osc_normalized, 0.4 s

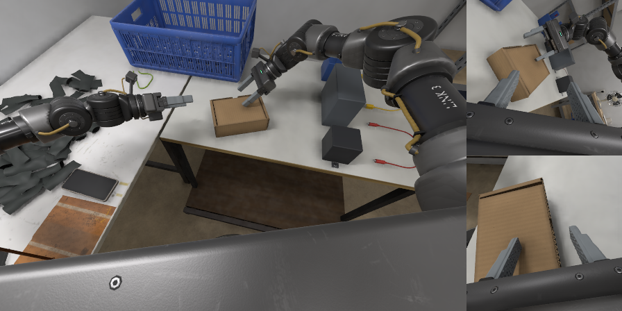R 672 -114 78, -5 71 -70, 100 7 -1, 75. L 575 87 163, 30 -92 -24, -60 -38 71, 75. Base. Camera 117 -8 577, 51 -6 -86, -12 -99 0

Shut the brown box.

[0.000, 0.000, 0.000, 0.000, 0.000, 0.000, -0.36, -0.134, 0.096, 0.178, 0.240, -0.212, 0.077, -0.36, 0.000, 0.000, 0.000]
